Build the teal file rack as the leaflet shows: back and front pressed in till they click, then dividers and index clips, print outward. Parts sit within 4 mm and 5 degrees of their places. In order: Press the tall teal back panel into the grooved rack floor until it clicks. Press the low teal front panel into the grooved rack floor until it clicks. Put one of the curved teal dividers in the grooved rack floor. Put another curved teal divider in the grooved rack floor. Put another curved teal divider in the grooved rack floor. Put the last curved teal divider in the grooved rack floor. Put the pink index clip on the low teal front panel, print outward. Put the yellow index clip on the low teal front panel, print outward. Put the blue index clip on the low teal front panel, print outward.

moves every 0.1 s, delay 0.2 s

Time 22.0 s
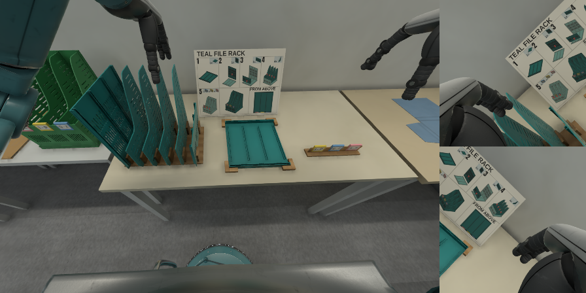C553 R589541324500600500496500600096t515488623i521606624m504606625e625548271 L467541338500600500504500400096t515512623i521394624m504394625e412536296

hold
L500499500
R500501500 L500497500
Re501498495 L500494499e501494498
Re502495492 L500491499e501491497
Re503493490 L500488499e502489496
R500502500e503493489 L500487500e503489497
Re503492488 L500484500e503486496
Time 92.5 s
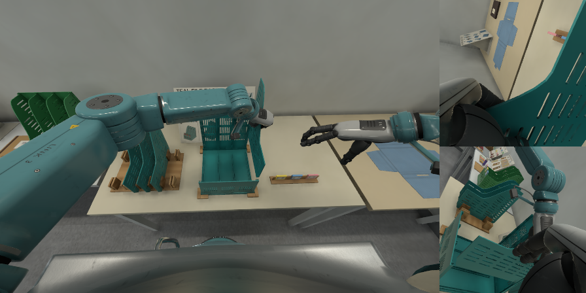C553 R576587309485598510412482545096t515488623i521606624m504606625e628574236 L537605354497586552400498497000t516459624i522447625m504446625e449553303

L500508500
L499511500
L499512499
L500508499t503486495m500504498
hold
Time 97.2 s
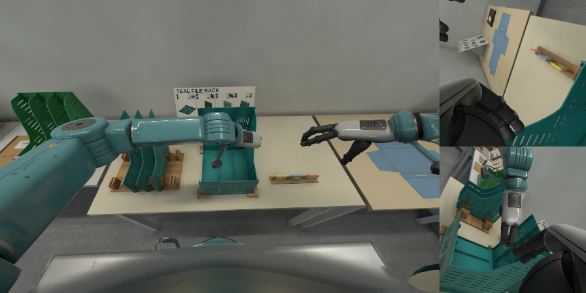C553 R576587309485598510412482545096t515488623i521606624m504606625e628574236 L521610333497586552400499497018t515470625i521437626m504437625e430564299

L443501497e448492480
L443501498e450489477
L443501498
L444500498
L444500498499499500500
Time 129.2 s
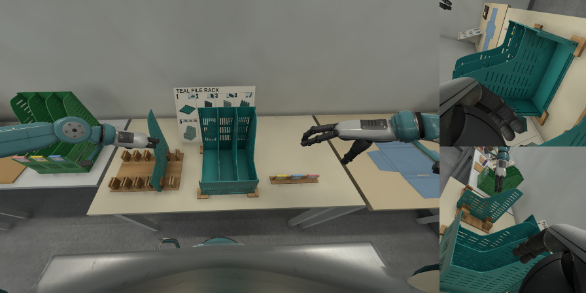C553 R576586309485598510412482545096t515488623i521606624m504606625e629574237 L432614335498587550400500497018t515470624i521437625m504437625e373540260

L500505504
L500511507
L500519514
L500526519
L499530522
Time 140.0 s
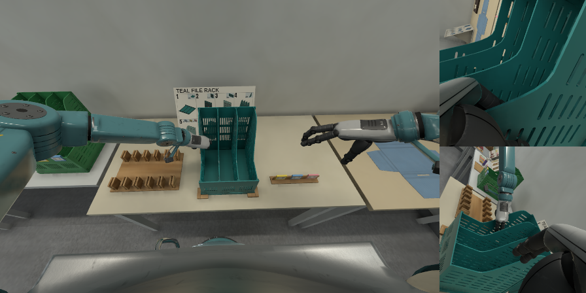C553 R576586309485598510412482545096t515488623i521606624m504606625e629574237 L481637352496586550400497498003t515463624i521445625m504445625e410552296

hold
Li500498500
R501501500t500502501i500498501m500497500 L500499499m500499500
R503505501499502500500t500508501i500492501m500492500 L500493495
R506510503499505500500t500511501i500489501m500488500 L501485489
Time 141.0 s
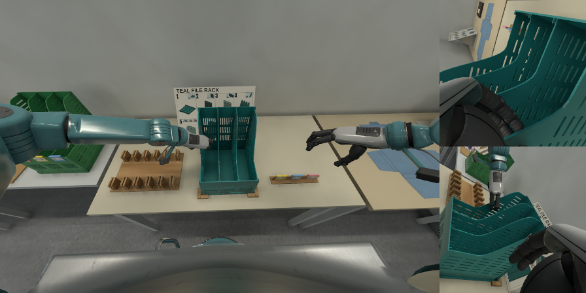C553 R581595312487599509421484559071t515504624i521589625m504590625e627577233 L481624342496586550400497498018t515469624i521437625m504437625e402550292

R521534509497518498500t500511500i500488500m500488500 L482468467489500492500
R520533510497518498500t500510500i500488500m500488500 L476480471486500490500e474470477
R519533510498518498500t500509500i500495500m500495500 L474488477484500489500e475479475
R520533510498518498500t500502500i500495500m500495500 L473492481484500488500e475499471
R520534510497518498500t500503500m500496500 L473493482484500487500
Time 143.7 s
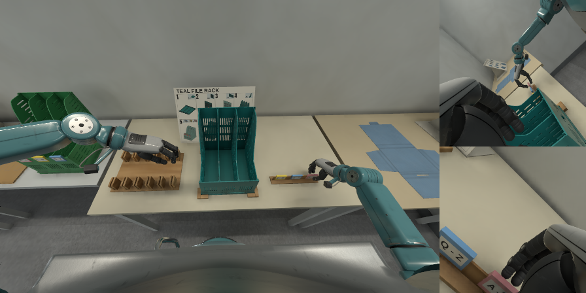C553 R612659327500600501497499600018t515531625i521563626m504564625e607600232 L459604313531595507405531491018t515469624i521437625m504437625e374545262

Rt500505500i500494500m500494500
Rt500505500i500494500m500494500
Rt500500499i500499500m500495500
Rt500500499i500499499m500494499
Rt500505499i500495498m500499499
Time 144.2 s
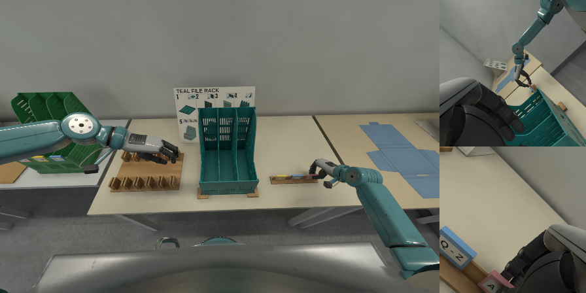C553 R612659327500600501497499600006t515536625i521556626m504557626e607600232 L459604313531595507405531491018t515469624i521437625m504437625e374545262

Rt501510498i499492498m500498499
R500497499t501514496i499490497m500497498
R500492499i499490497
R500484500i499489496m500496498
R500475500
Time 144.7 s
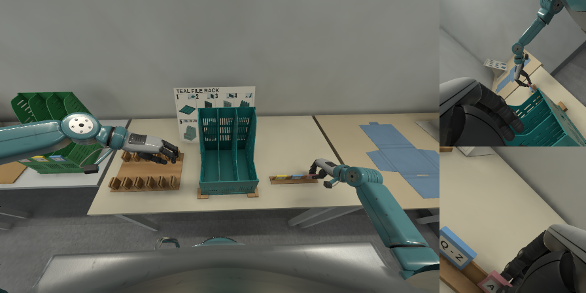C553 R612659327500600501497499600004t515537625i521555626m504556626e607600232 L459604313531595507405531491018t515469624i521437625m504437625e374545262

R500473500499500500500
R500478500
R500487500
hold
hold
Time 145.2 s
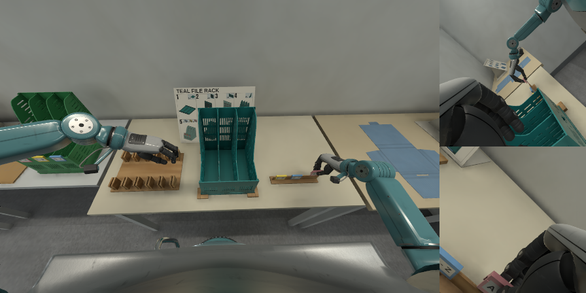C553 R611648327500600500497500600003t515537625i521554626m504556626e610597231 L459604313531595507405531491018t515469624i521437625m504437625e374545262

hold
R492497499
R482493498
R468488495501500500500
R457484493e484513492
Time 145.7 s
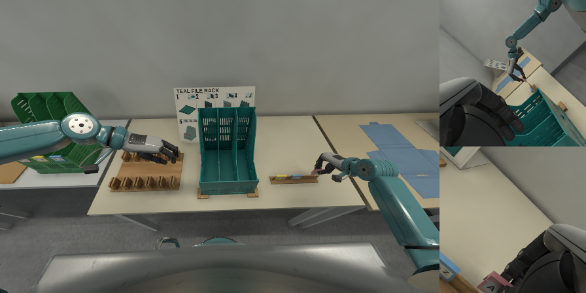C553 R610646326500600500497500600003t515537625i521554626m504556626e610597230 L459604313531595507405531491018t515469624i521437625m504437625e373545262

R450482491501501501500
R448481491
R447480491501501501500
R446480491
R446481491501501501500
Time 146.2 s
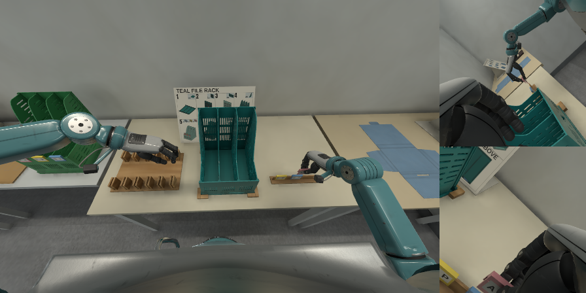C553 R589638323499600502498498600003t514537625i521554626m504556626e602602227 L459604312531595507405531491018t515469624i521437625m504437625e374545262

R446481492
R446482492
R446484491500501500500
R444489491
R443494492
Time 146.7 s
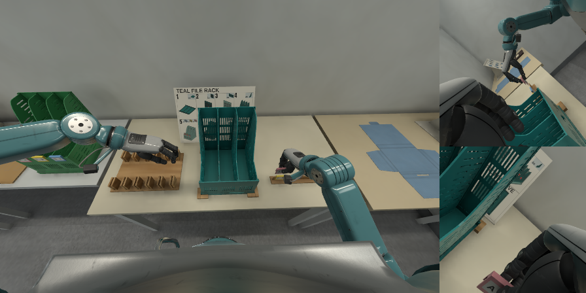C553 R561628318499600504499496600003t514537624i521554626m504556626e589609231 L459604312531595507405531491018t515469624i521437625m504437625e373545262

R443497493500500501500e474505515
R443498492e486501523
R443499492e488499529
R443499492e475501524
R443499492e463501514
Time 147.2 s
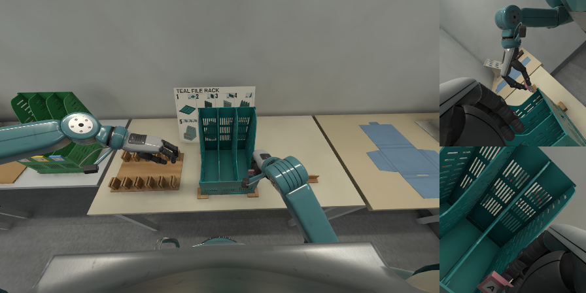C553 R534625314498600504501496600003t514537624i521554626m504556626e574613239 L459604312531595507405531491018t515469624i521437625m504437625e374545262

R443499491e457500508
R445499492501500501500e459498508
R449500493e469495516
R464506495e486494519
R481511497e500496515
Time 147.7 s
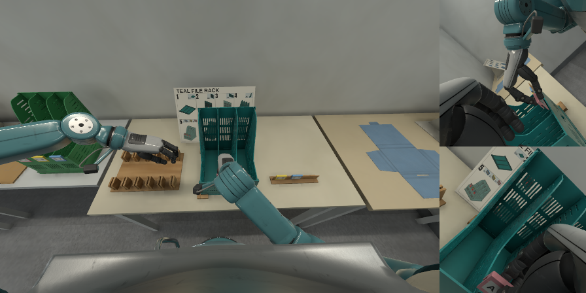C553 R502624310498600504501496600003t514537624i521554626m504556626e556613248 L459604312531595507405531491018t515469624i521437625m504437625e374545262

R494509499e504498507
hold
hold
L500500500
hold
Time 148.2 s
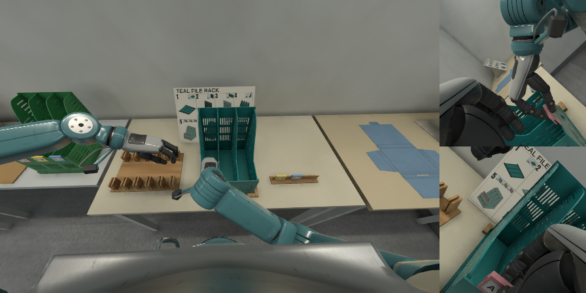C553 R492627308498600505501495600003t514537624i521554626m504556626e553611254 L459604312531595507405531491018t515469624i521437625m504437625e373545262

R500502499
R500503499501500500500
R501505499
R501507500
R500508500
R500507501
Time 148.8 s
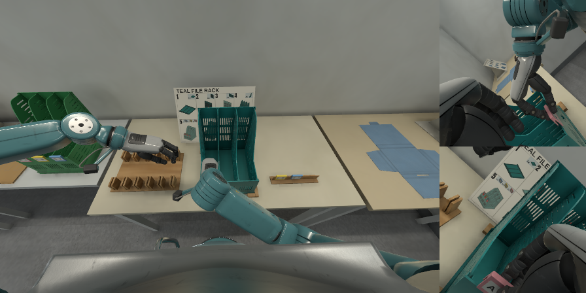C553 R492628308497600506501494600003t514537624i521554626m504556626e554611253 L459604312531595507405531491018t515469624i521437625m504437625e374545262

R500506501
R500507501
R500506500
hold
hold
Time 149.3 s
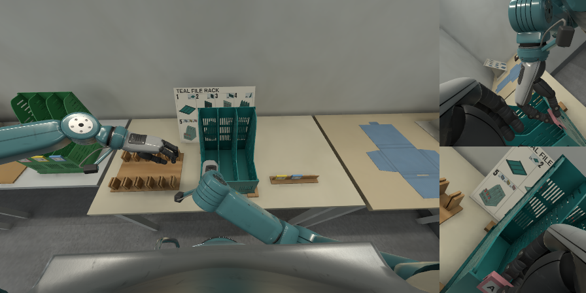C553 R492632308498600506501494600003t514537624i521554626m504556626e555612252 L459604312531595507405531491018t515469624i521437625m504437625e374545262

hold
R500503501
R500506501
R500507501
R500505500500500501500
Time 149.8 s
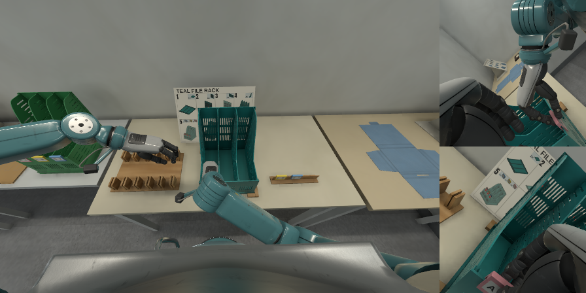C553 R492633308498600506501494600003t514537624i521554626m504556626e555612251 L459604312531595507405531491018t515469624i521437625m504437625e374545262

hold
R500501500
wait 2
R500500500t501506499i500495499m500498499
R500499500t500499500i500499500m500499500
Ri500501500m500501500
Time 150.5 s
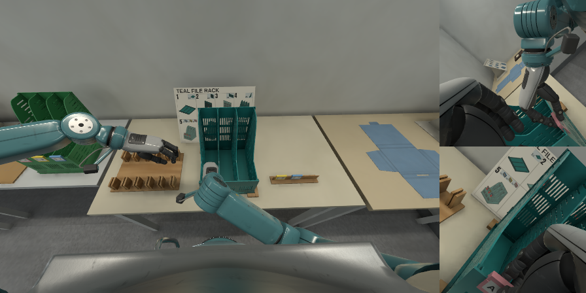C553 R492635308497600506501494600003t514537624i521554626m504555626e556612251 L459604313531595507405531491018t515469624i521437625m504437625e373545262

Rt500499500i500502500m500502500
Rt500499500i500503500m500503500
Rt500498500i500503500m500503500
Rt500492499i500510499m500508499
Rt501491500i500511499m500509500
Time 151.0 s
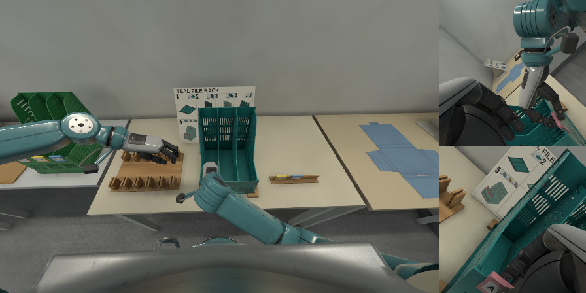C553 R492635308497600505501495600007t514535625i521556627m504557626e556612251 L459604312531595507405531491018t515469624i521437625m504437625e374545262

Rt501494500
hold
Ri500501500
R500499500
R500493500
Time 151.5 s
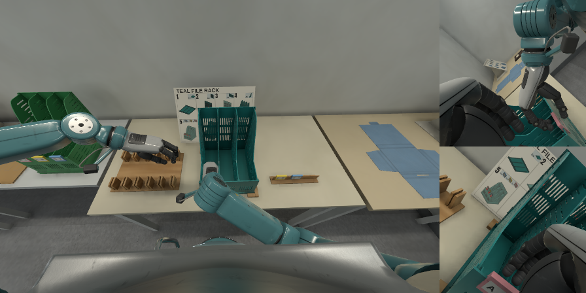C553 R492635308497600506501494600026t515527625i521567626m504567626e556612251 L459604312531595507405531491018t515469624i521437625m504437625e373545262

R501486500
R508477501
R518471503499500499500e506498511
R533479505e520499509
R546493506498499499500
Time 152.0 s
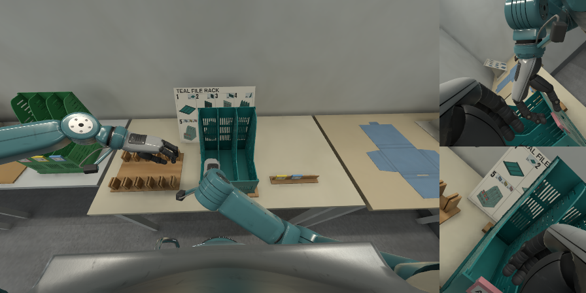C553 R494628309497600506501494600026t515526625i521567626m504567626e555612252 L459604312531595507405531491018t515469624i521437625m504437625e374545262

R552501507
R553502507499499499500
R553502507499499499500
R553502507498499499500
R553502507e547488491
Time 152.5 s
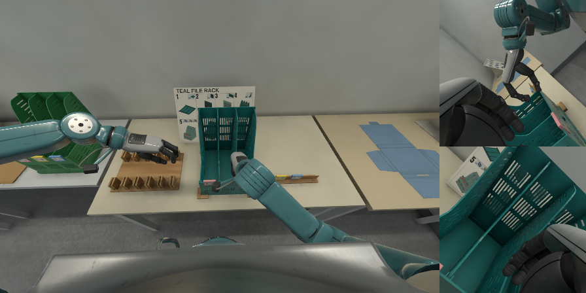C553 R518625312498600503499497600026t515526625i521567626m504567626e572611252 L459604312531595507405531491018t515469624i521437625m504437625e373545262

R553502507499499499500
R553503508499499499500
R552505508499499499500
R550511510499500499500
R548518512499500499500
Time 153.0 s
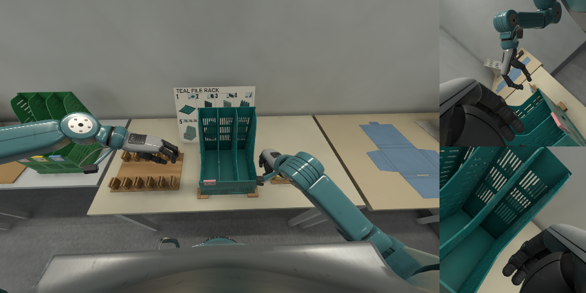C553 R543626315499600501497499600026t515526625i521567626m504567626e596605246 L459604312531595507405531491018t515469624i521437625m504437625e373545262

R543527514
R538533516
R531536515
R526537512
R516531507
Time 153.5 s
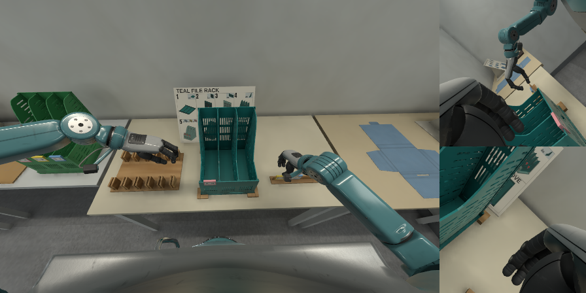C553 R568638323500600499497501600026t515526625i521567626m504567626e611596239 L459604312531595507405531491018t515469624i521437625m504437625e373545262

R507523503
R501512501
hold
hold
hold
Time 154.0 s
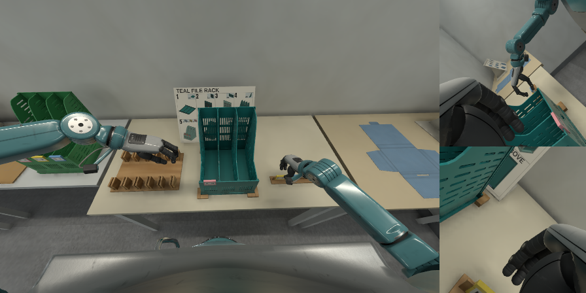C553 R574650325500600500497500600026t515526625i521567626m504567626e610597237 L459604312531595507405531491018t515469624i521437625m504437625e373545262

hold
R500504500
R499509500
R499515499
R499517499
R500515499
R500512500t500504500i500496500m500496500
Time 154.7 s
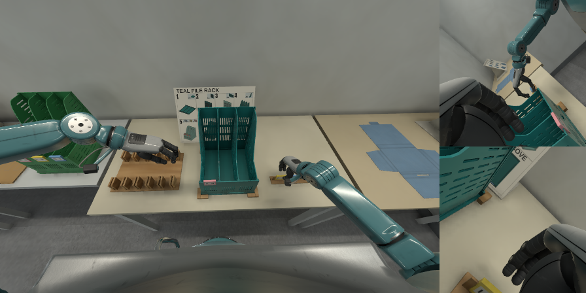C553 R574654325500600500497500600026t515526625i521567626m504567626e609598237 L459604312531595507405531491018t515469624i521437625m504437625e373545262

R500508500t500507500i500494500m500494500
R500504500i500494500m500494500
R500501500t500506500i500494500m500494500
Rt500506500i500494500m500494500
Rt500506500i500494500m500494500
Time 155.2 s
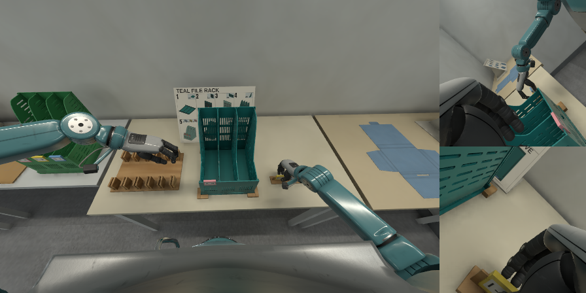C553 R574659325500600500497500600018t515531625i521563626m504563626e607599236 L459604312531595507405531491018t515469624i521437625m504437625e373545262

Rt500506499i500493499m500493499
Rt500502499i500493499m501498499
Rt500505498i500497498m501498498
Rt501509497i499495498m501497498
Rt501513496i499494497m500496498
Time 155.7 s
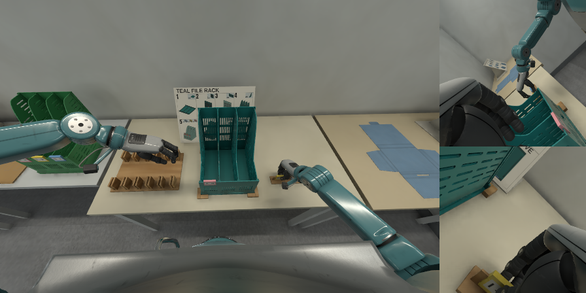C553 R574659325500600500497500600005t515536625i521556626m504556626e607599236 L459604312531595507405531491018t515469624i521437625m504437625e373545262

hold
R500497500
R500492500
R500483500i500493497
R500475500
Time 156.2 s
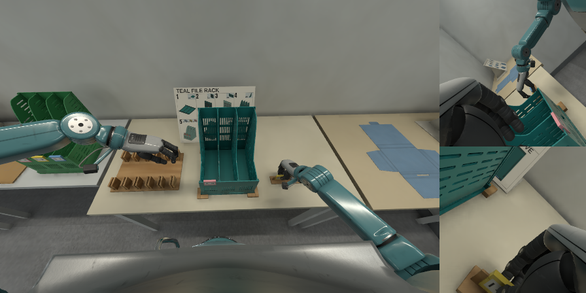C553 R574659325500600500497500600003t515538624i521556625m504556625e607599236 L459604312531595507405531491018t515469624i521437625m504437625e373545262

R500474500
R500479500
R500487500e507494503
hold
hold
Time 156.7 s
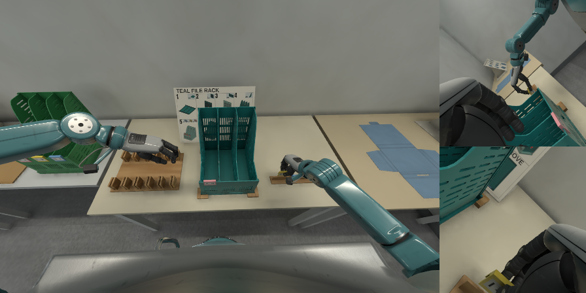C553 R574649325500600500497500600003t515538624i521556625m504556625e611596237 L459604312531595507405531491018t515469624i521437625m504437625e373545262

R500500500
hold
R499499500
R495494498
R488488496
R479478492
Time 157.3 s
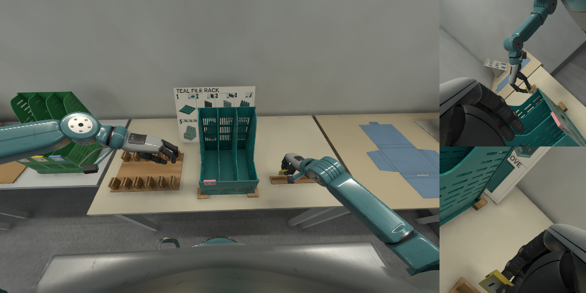C553 R574646325500600500497500600003t515538624i521556625m504556625e612595238 L459604312531595507405531491018t515469624i521437625m504437625e373545262

R470469488500500499500
R465464486
R461465486500500499500
R456472486
R452480487
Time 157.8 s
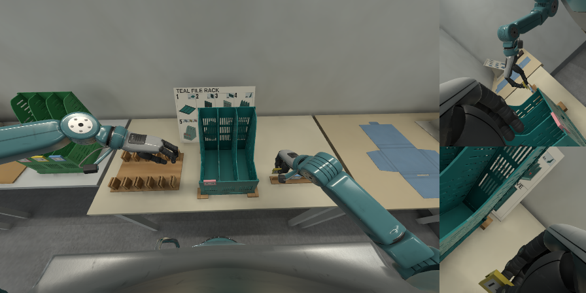C553 R560632320501600500497500600003t515538624i521556625m504556625e608598240 L459604312531595507405531491018t515469624i521437625m504437625e373545262

R448488488500500500500
R446494489
R445497489
R445499489
R447499490
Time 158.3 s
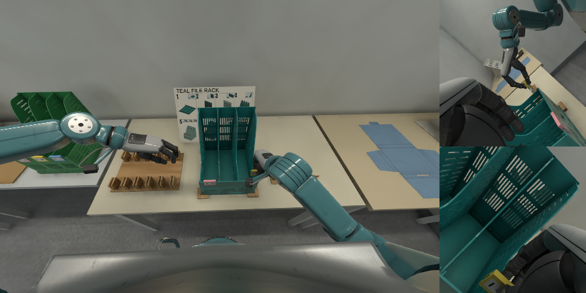C553 R534624313501600501497499600003t515538624i521556625m504556625e590607249 L459604312531595507405531491018t515469624i521437625m504437625e373545262

R452500491e460504510
R466506494500500500500e475502505
R482511496
R494509498
hold
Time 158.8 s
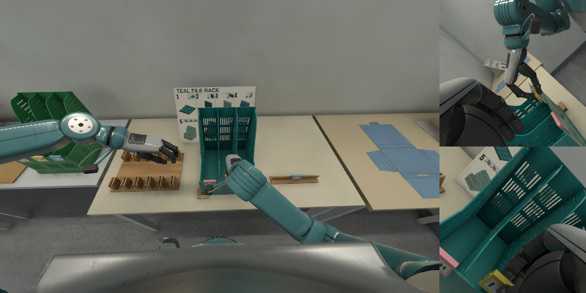C553 R511626309502600501497499600003t515538624i521556625m504556625e569611254 L459604312531595507405531491018t515469624i521437625m504437625e374545262

hold
hold
R501503500
R501505500t502511496i499493498
R501507500
R500508500
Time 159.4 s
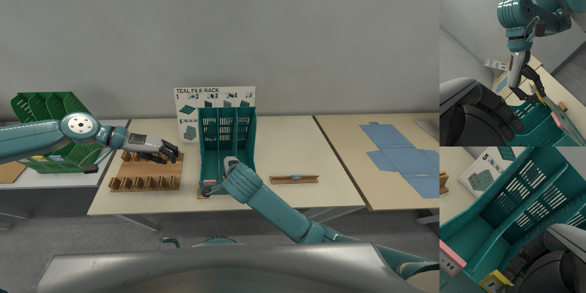C553 R510628308502600501497500600003t515538624i521556625m504556625e568612252 L459604312531595507405531491018t515469624i521437625m504437625e373545262

R500507500
R500506501
R500506501
R500507501
R500505500
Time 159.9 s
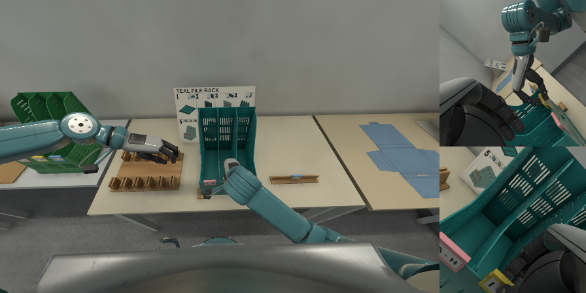C553 R511631309502600500497500600003t516538624i521556626m504556625e570612251 L459604312531595507405531491018t515469624i521437625m504437625e373545262

hold
hold
R500503500502500501500
R500506499503500502500
R500507499
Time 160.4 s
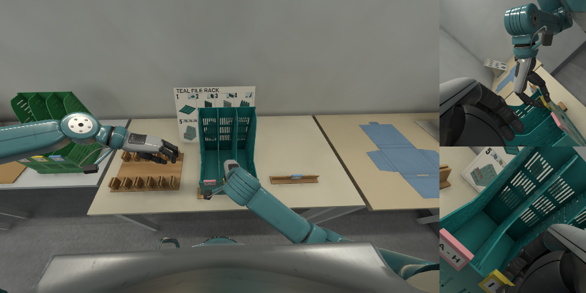C553 R511633309502600500497500600003t516538624i521556626m504556625e570612250 L459604312531595507405531491018t515469624i521437625m504437625e373545262

R500505499
hold
hold
R500500500t501508498i500495498
R500499500t500503499i500498499m500499499
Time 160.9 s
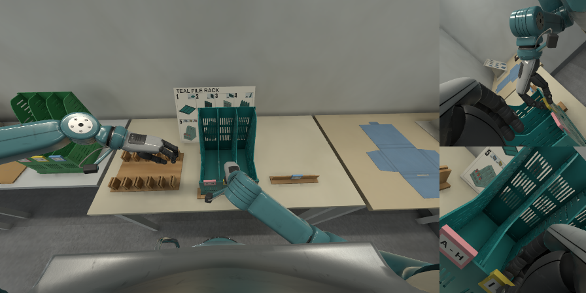C553 R511635309500600503497497600003t516538624i521556626m504556625e572612248 L459604312531595507405531491018t515469624i521437625m504437625e373545262

Rt500499500i500501500m500501500
Rt500499500i500501500
Rt500498500i500502500m500502500
Rt500498500i500502500m500503500
Rt500494500i500506500m500506500
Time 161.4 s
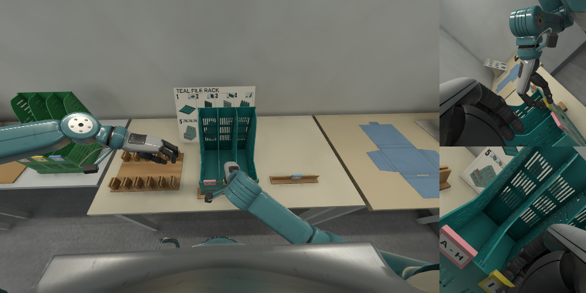C553 R511635309500600503497497600006t515536624i521557626m504558626e572612248 L459604312531595507405531491018t515469624i521437625m504437625e373545262

Rt500491500i500509500m500509500
hold
hold
hold
R500492500
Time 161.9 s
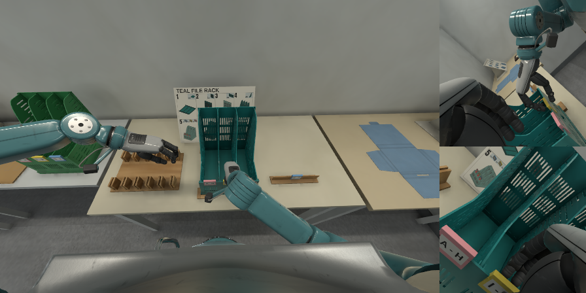C553 R511635309500600503497497600023t515528624i521566626m504566626e572612248 L459604312531595507405531491018t515469624i521437625m504437625e373545262

R502483500
R512474502
R525473505e515495510
R540483508499499500500
R551495510
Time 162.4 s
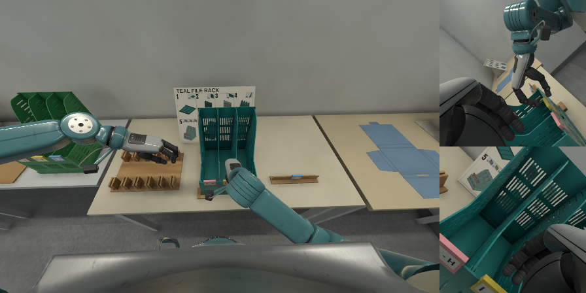C553 R512629309500600503497497600026t515527624i521567626m504568626e572612250 L459604312531595507405531491018t515469624i521437625m504437625e374545262

R556502510499500500500
R556503510499500500500
R556503510
R556504510499500499500
R555509511
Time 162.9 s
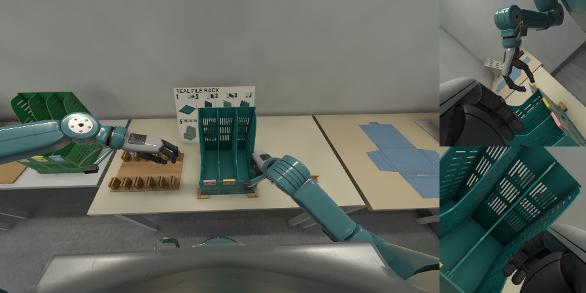C553 R537625314499600502496498600026t515527624i521567626m504568626e592607247 L459604312531595507405531491018t515469624i521437625m504437625e373545262

R554514512499500500500e539474484
R552518512e534474485
R551522512
R550524512
R549526512
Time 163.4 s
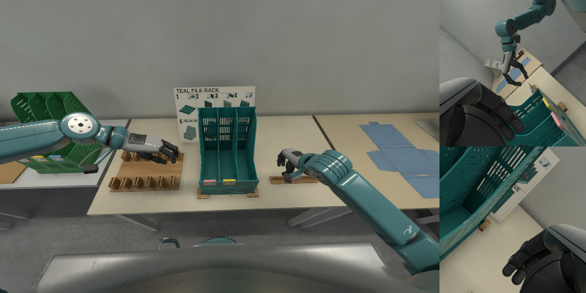C553 R566630319500600500496500600026t515527624i521567626m504568626e613594239 L459604312531595507405531491018t515469624i521437625m504437625e373545262

R545528512
R539530510
R525526506
R511521502
R502512501
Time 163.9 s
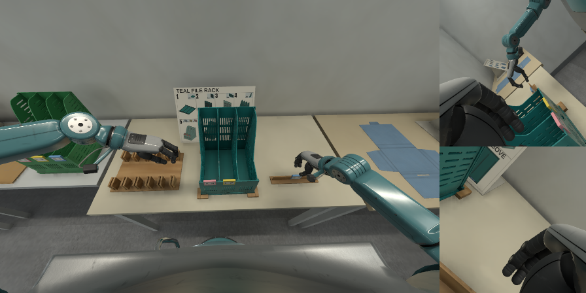C553 R590644325499600500496500600026t515527624i521567626m504568626e620586235 L459604312531595507405531491018t515469624i521437625m504437625e373545262

hold
hold
hold
R500504499
R500509499
R501515499
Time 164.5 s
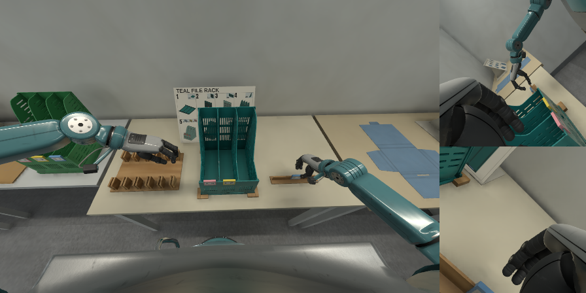C553 R592650326500600500496500600026t515527624i521567626m504568626e619588235 L459604312531595507405531491018t515469624i521437625m504437625e373545262

R501517500
R500515500501501500500
R500512499t500503500i500497500m500497500
R500508499t500506500i500494500m500494500
R500504500
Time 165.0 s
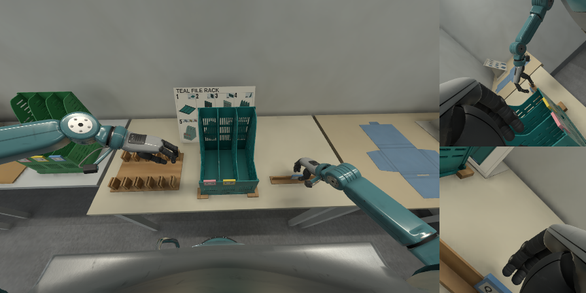C553 R593656326500600500496500600026t515527624i521567626m504568626e617590235 L459604312531595507405531491018t515469624i521437625m504437625e373545262

Rt500505500i500494500m500494500
Rt500504500i500494500m500494500
Rt500504500i500494500m500494500
Rt500504500i500494500m500494500
Rt500505500i500494500m500494500
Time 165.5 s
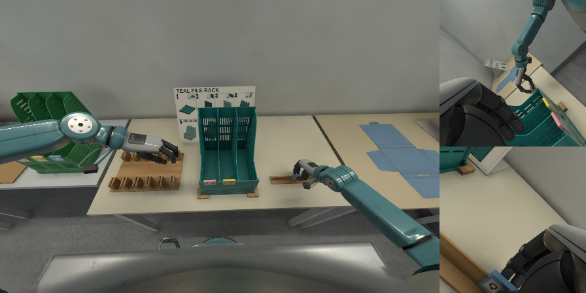C553 R593659326500600501497499600012t515533624i521560626m504560626e616591235 L459604312531595507405531491018t515469624i521437625m504437625e373545262

Rt500501499i500498499m500499499
Rt500504498i500496498m500498498
R500501499t501508497i499494497m501497498
Rt501511497i499493497m501496498
Ri499493497
